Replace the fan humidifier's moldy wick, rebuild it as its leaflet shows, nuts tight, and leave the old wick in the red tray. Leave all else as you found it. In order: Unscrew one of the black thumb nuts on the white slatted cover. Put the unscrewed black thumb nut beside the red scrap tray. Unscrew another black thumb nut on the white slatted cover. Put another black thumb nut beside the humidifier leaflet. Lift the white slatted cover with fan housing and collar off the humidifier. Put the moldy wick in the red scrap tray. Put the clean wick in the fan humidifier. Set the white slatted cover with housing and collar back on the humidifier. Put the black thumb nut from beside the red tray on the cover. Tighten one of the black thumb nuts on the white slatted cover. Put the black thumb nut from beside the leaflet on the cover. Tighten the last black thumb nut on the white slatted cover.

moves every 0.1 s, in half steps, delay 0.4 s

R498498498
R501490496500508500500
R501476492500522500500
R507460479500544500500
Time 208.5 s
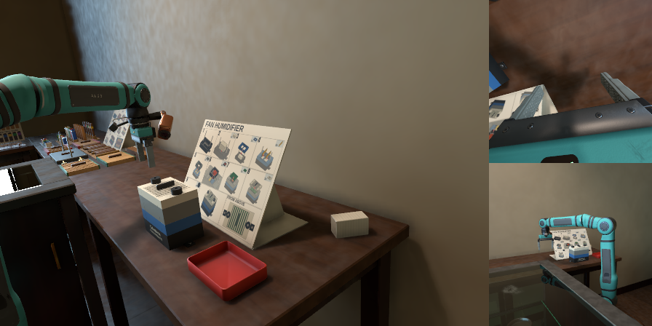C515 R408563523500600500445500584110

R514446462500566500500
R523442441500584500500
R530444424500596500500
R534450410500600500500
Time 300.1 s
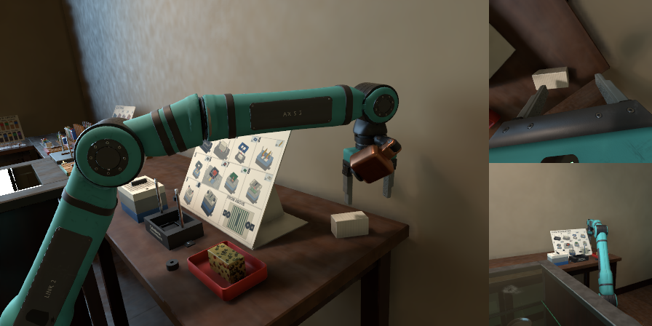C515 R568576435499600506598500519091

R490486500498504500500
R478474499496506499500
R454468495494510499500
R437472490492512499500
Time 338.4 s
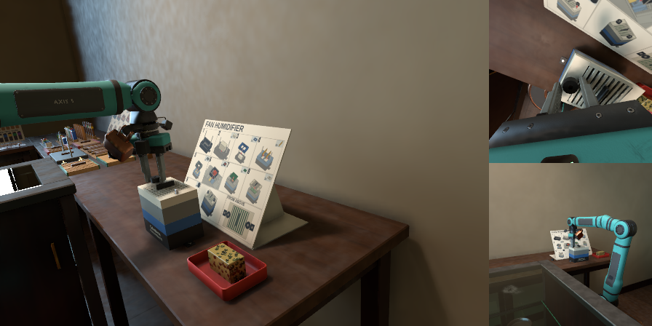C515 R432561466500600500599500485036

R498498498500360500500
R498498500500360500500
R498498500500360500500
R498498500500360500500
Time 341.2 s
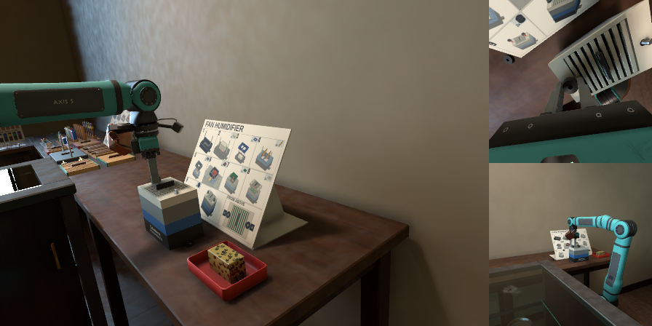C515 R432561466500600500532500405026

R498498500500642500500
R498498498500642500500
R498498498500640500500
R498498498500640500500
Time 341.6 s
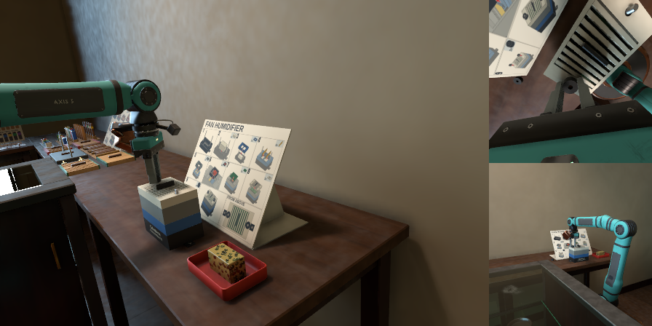C515 R432561466500600500494500400026

R498498498500640500500
R498498498500640500500
R498498498500640500500
R498498498500640500500
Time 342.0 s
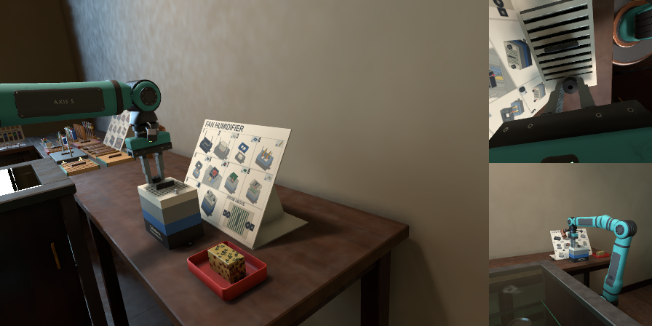C515 R432561466500600500423500436026

R498498498500640500500
R498498498500640500500
R498498498500640502500
R498498498500640502500
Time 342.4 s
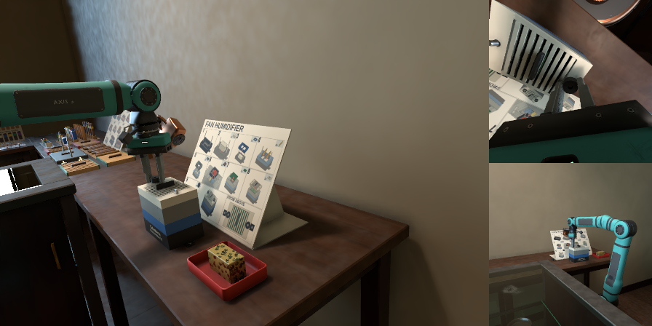C515 R432561466500600500401500513026

R496498499500640500500
R496498499500640500500
R496498499500640500500
R496498499500640500500
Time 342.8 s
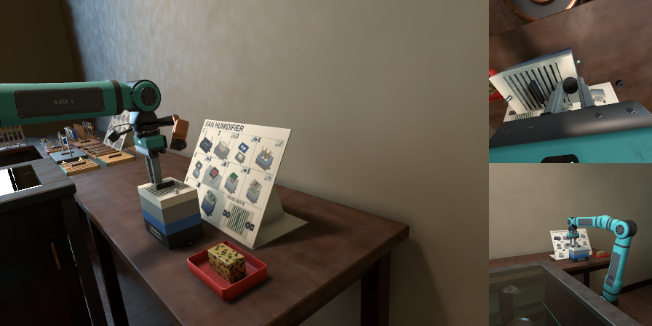C515 R432561466500600500450500587026

R498498500500640500500
R498498500500640500500
R498498500502640500500
R498498500502640500500
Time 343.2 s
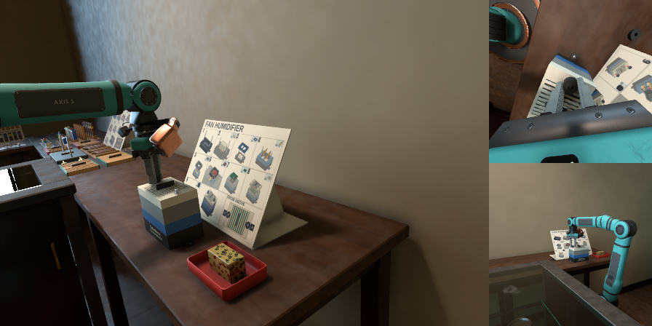C515 R432561466500600500530500596026

R498498500502640500500
R498498500502632500500
R498498500500594500500
R498498500500550500500
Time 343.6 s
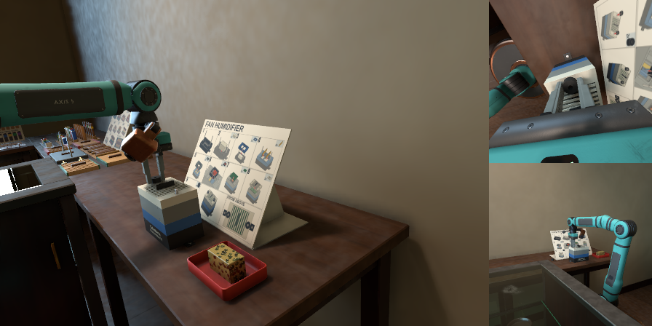C515 R432561466500600500585500553026

hold
hold
hold
hold
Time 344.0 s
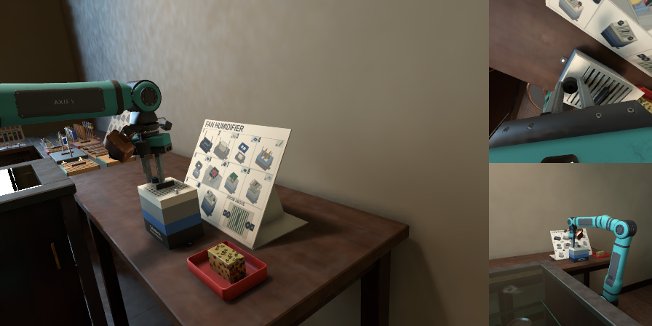C515 R432561466500600500597500477026

R498498500502454500510
R498498500502410500509
R498498500500374500500
R498498500500364500500
R498498500500360500500
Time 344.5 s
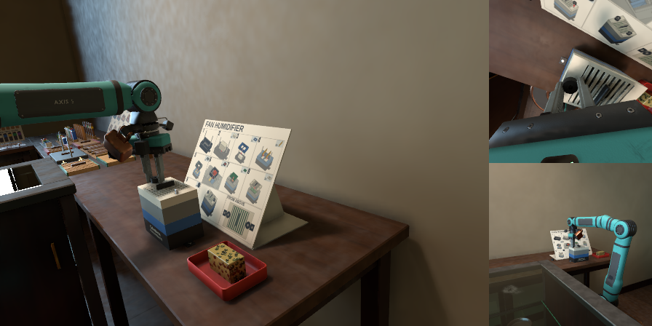C515 R432561466500600500596500473026

R498498500500360500500
R498498498500360498500
R498498498500360498500
R498498498500360500500
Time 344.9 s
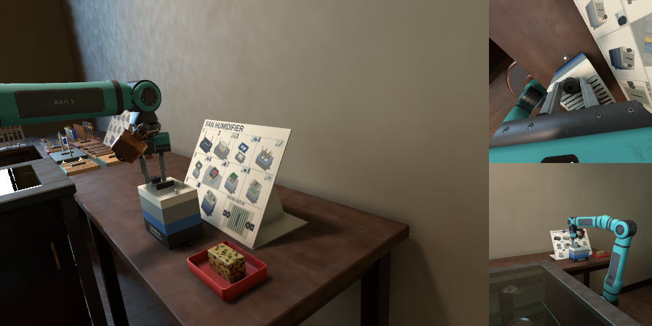C515 R432561466500600500595500532035

R498498498500360500500
R498498500500360500500
R498498500502360500500
R498498500502360500500
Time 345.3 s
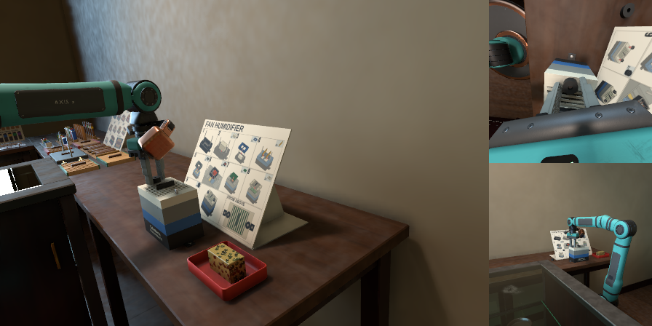C515 R432561466500600500541500591035

R500498498502362500500
R498498498500362500500
R498498498500362500500
R498498498500360500500
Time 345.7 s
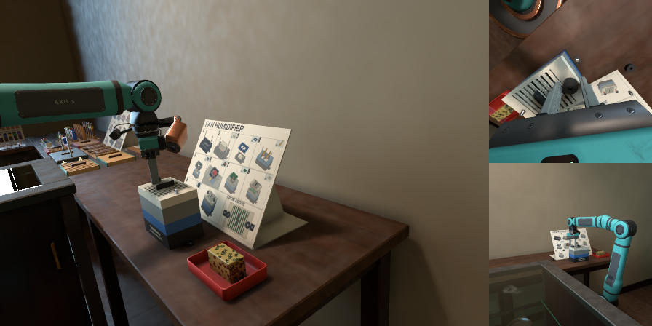C515 R432561466500600500461500592035

R498498498502360500500
R498498498502360500500
R498498500500360500500
R500498500500360500500
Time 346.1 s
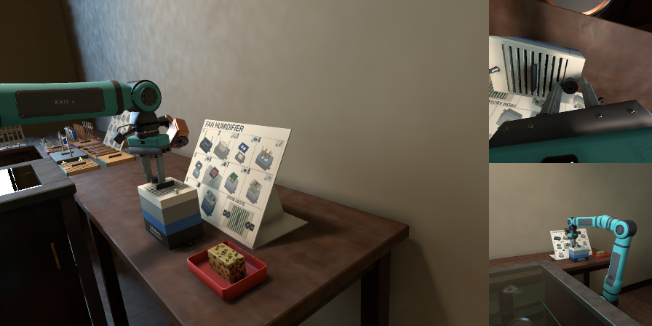C515 R432561466500600500406500535035

R500498500500360500500
R498498498500360500500
R498496498500362500500
R498498498500362500500
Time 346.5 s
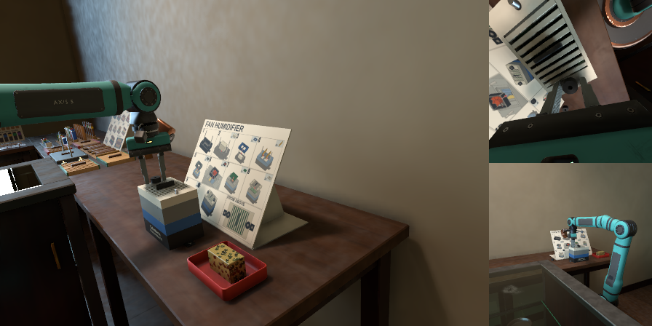C515 R432561466500600500406500465035

R498498500500368500500
R498498500500406500500
R498498498498448500465
hold
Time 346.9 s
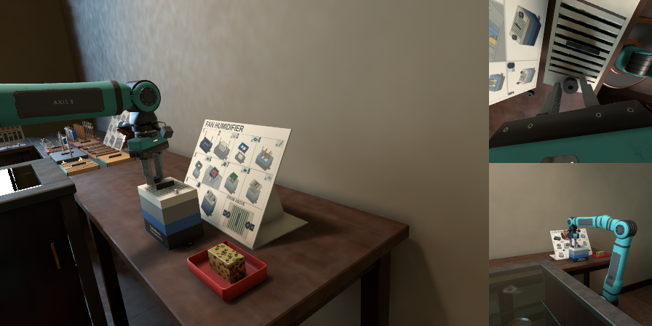C515 R432561466501600500471500404035

R498498498500502500500
R498498500500544500500
R498498500500588500500
R498498500500622500500
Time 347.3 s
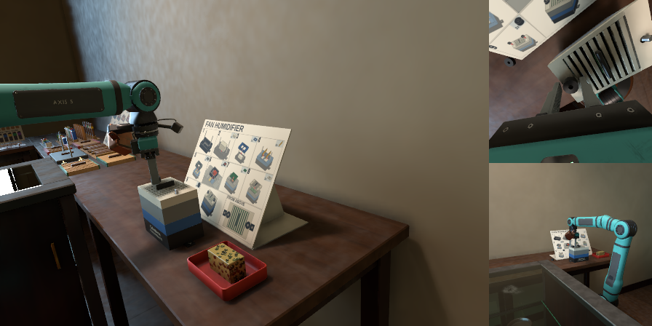C515 R432561466500600501531500405029

R498498500500636500500
R498498500500640500500
R498498500500640500500
R498498498500640500500
